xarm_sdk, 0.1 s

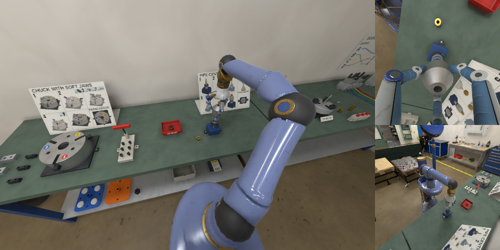R 561 -82 198, 1 -1 -100, 100 -1 1, 52, tips 0 -33 146, 29 17 146, -29 17 146. Base. Head -5 47. Camera 20 144 667, 68 -6 -73, -9 -100 0
arm.set_servo_cartesian([561.3, -81.6, 198.2, 179.6, 0.3, 89.1])
arm.set_gripper_position(309)
arm.move_thumb(0.0, -33.3, 146.3)
arm.move_index(29.5, 17.3, 146.1)
arm.move_middle(-29.3, 17.2, 146.2)
base.move(0.0, 0.0, 0.0)
head.move(-5.3, 47.1)

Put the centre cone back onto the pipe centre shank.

arm.set_servo_cartesian([560.5, -81.4, 192.4, 179.5, 0.2, 89.2])
arm.set_gripper_position(221)
arm.move_thumb(0.0, -16.4, 140.8)
arm.move_index(9.9, 5.3, 138.3)
arm.move_middle(-10.0, 5.1, 138.5)
